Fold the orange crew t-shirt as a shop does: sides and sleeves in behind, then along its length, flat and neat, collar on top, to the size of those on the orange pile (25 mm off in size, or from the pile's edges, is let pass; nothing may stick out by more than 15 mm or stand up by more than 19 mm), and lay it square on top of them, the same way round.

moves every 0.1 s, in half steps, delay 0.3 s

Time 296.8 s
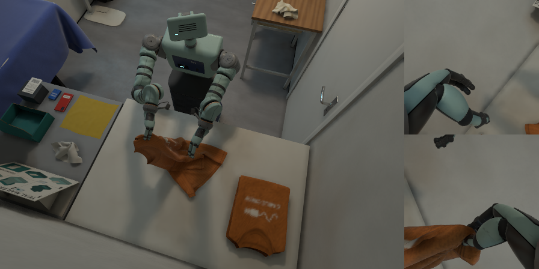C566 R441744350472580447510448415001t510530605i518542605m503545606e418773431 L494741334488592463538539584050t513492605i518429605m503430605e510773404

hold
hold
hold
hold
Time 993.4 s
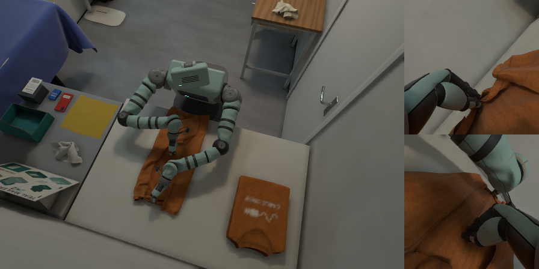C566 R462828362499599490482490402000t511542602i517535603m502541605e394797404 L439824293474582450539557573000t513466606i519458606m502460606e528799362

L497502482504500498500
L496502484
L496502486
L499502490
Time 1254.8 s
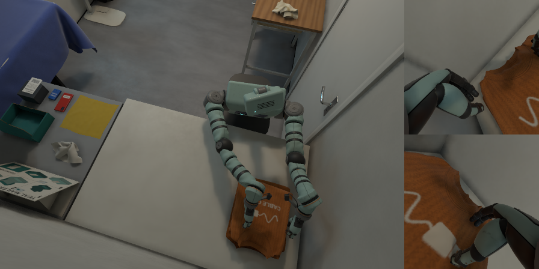C566 R558808271500600500476500403067t513500604i518579605m503579605e532787358 L600786258499600495529505595013t513474605i517448605m504448605e622786340

R498490508t500499500
hold
hold
hold
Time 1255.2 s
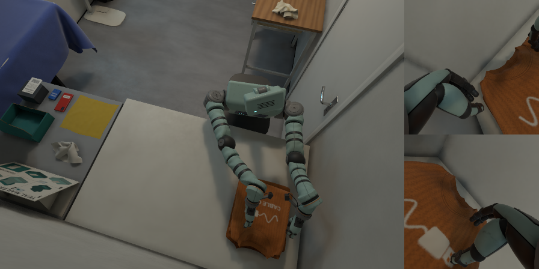C566 R558803271500600500476500403066t513500604i518579605m504579605e534782360 L600786258499600495529505595013t513474605i517448605m504448605e622786340

hold
R497500510
R495500509
hold
hold
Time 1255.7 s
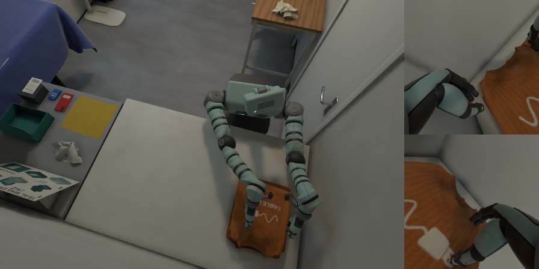C566 R558803271500600500476500403067t513499604i518579605m504579605e535781360 L600786258499600495529505595013t513474605i517448605m504448605e622786340

R492478514
R486460517498498499500
R482454515
R482456515499498502500
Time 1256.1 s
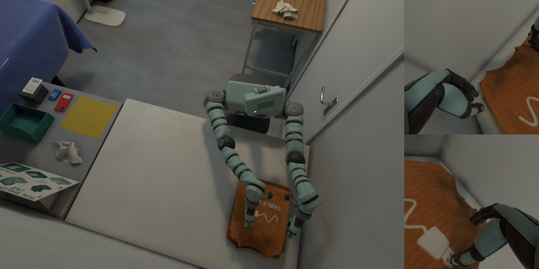C566 R558803272500600500476500403067t513499604i518579605m504579605e534782359 L600786258499600495529505595013t513474605i517448605m504448605e622786340

R483460518497496501500
R481464517
R479466516498496499500
R481468517
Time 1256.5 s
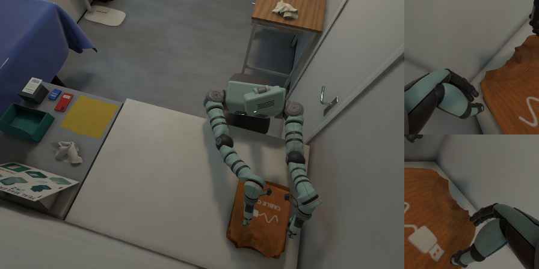C566 R555793274499600499478498402067t513499604i518579605m504579605e532779359 L600786258499600495529505595013t513474605i517448605m504448605e622786340

R489480512
R498492508
hold
R499498506
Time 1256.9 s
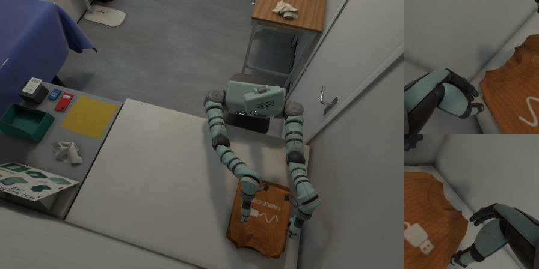C566 R551786276500600497480497402067t513499604i518579605m504579605e527779359 L600786258499600495529505595013t513474605i517448605m504448605e622786340

B499500500
B492500500
B480500500
B467500500
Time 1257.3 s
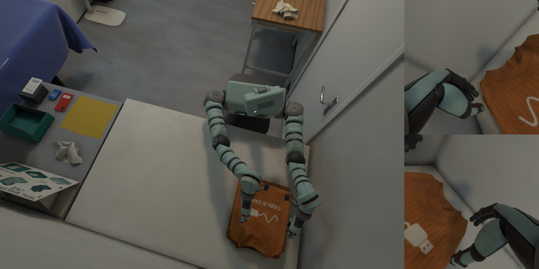C566 R551786276500600497480497402067t513499604i518579605m504579605e527778359 L600786258499600495529505595013t513474605i517448605m504448605e622786340

B455500500
B446500500
R497498512 L500498512 B442500500
R498502508 B441500500
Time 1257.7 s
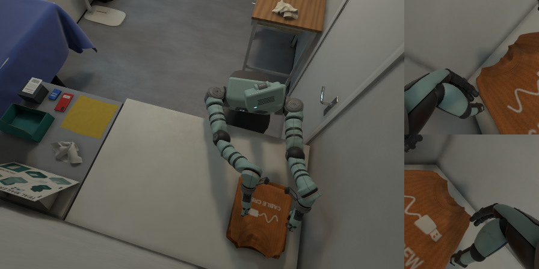C566 R552787283500600498480498402067t513499604i518579605m504579605e528778367 L601787265499600495529505596013t513474605i517448605m504448605e623786348

B444500500
B451500500
R497500501 B461500500
L499500497 B473500500
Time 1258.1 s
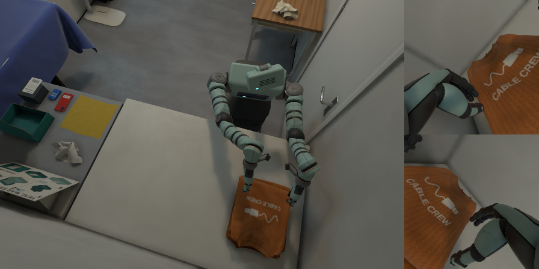C566 R557786312500600497480497402067t513499604i518579605m504579605e532779392 L606786294499600495529505595013t513474605i517448605m504448605e627787372

B487500500
R499502497
hold
L498498503
